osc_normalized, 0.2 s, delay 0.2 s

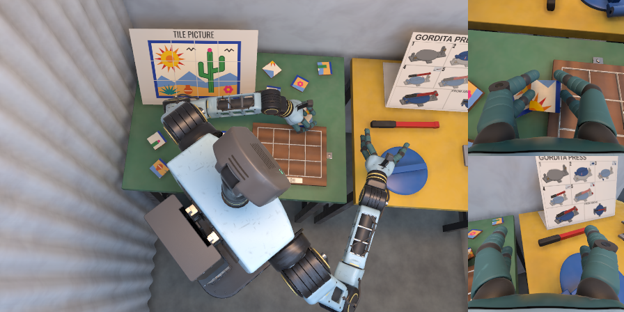R 582 -121 149, 84 48 -26, 50 -87 0, 112, tips 19 -66 131, 19 66 131, -19 66 131, -19 -66 131. L 485 112 51, 56 -41 -72, -60 -80 0, 20, tips 19 19 130, 19 -17 130, -19 -26 131, -19 31 131. Base. Camera -63 -132 1368, 18 22 -96, 78 -62 0

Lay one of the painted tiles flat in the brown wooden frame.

[-0.002, 0.001, 0.001, 0.000, 0.000, 0.000, -1.00, 0.000, 0.000, 0.000, 0.000, 0.000, 0.000, 0.000, 0.000, 0.000, 0.000, 0.000, 0.000, -0.163, 0.002, 0.036, -0.006, -0.008, -0.346, 0.48, 0.000, 0.013, 0.003, 0.000, -0.016, 0.006, 0.000, -0.010, 0.005, 0.000, -0.018, 0.007, 0.000, 0.000, 0.000]
